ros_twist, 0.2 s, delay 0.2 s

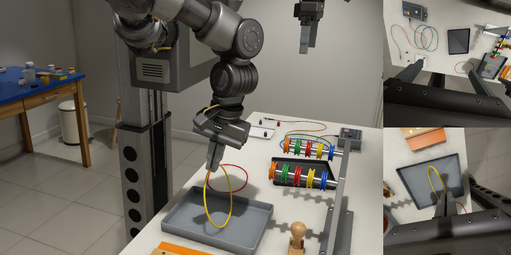R 343 -406 149, -21 0 -98, -98 -2 21, 2. L 457 -14 364, 0 0 -100, 0 -100 0, 110. Camera 629 -1070 528, -42 83 -37, 89 45 -1

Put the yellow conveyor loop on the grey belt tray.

right_twist: {linear: {x: -0.127, y: -0.002, z: -0.135}, angular: {x: 0.00, y: 0.00, z: 0.00}}
right_gripper: {position: 0.000}
left_twist: {linear: {x: 0.000, y: 0.000, z: 0.000}, angular: {x: 0.00, y: 0.00, z: 0.00}}
left_gripper: {position: 0.110}
